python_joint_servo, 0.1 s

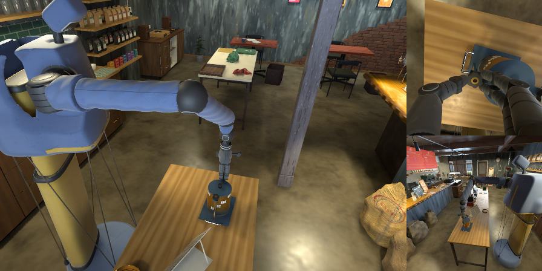R joints 98 19 -129 89 -54 7 -100, 814 -105 189, 1 -1 -100, -17 -99 1, 23, tips 0 -23 176, 15 23 178, -15 22 178. Torso joints 917. Base. Camera 585 -1206 1146, 8 84 -53, 100 -8 3
arm.servo_j([1.710, 0.338, -2.248, 1.557, -0.947, 0.123, -1.751])
arm.gripper.move(0.023)
arm.move_thumb(0.000, -0.023, 0.176)
arm.move_index(0.015, 0.023, 0.178)
arm.move_middle(-0.015, 0.022, 0.178)
torso.move(0.917)
base.move(0.000, 0.000, 0.000)

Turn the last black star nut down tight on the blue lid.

arm.servo_j([1.663, 0.364, -2.163, 1.546, -1.023, 0.078, -1.350])
arm.gripper.move(0.006)
arm.move_thumb(0.000, -0.012, 0.171)
arm.move_index(0.015, 0.014, 0.175)
arm.move_middle(-0.015, 0.014, 0.175)
torso.move(0.918)
